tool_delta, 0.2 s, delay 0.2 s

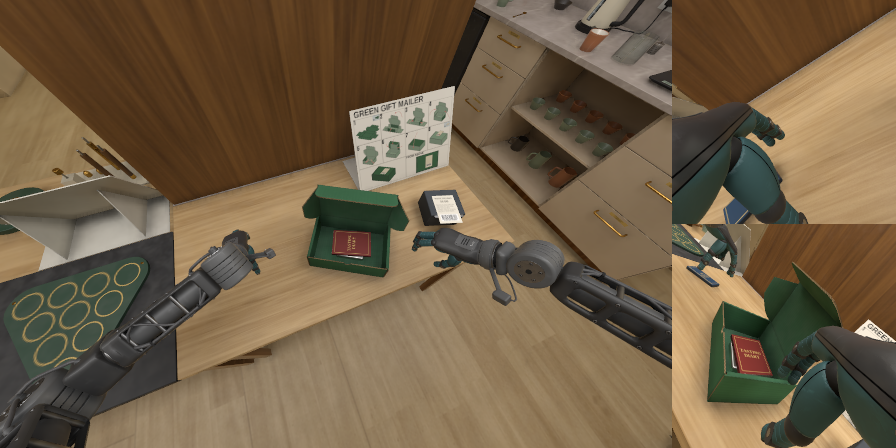R 246 562 229, -20 97 15, -75 -25 62, 55, tips 15 12 125, 24 82 125, 7 82 126, -10 40 66. L -255 625 257, -1 100 3, 47 3 -88, 96, tips 15 12 123, 24 -106 124, 6 -107 125, -10 -40 66. Base. Head 0 60. Camera 1504, 0 87 50, 100 0 0

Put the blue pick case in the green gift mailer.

R500500500500500500499t500500500m500500500r500500500 L415457518500500474500t500500501i500500500r500500500 B500500500 E500500
